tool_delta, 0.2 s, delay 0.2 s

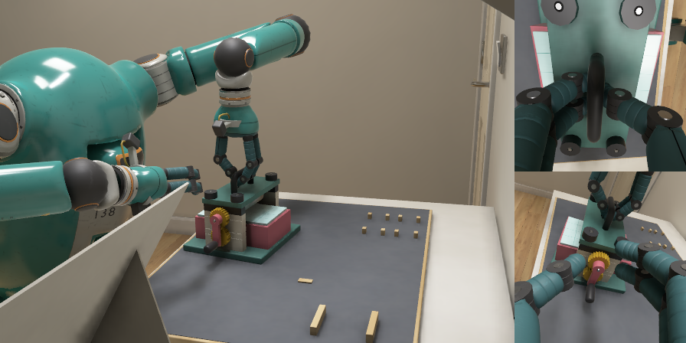R -136 312 1020, 48 28 83, 85 -37 -37, 26, tips 0 -22 145, 12 21 146, -12 21 147. L -45 341 1163, 0 100 2, -90 -1 44, 0, tips 0 2 143, 12 -4 144, -12 -4 144. Base. Camera 1285, -1 27 96, 100 2 0

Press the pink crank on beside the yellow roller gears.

R499498496500500500501t500500500i500500500m500500500 L509497490501501500500t500477485i500517490m500517490 B500500500
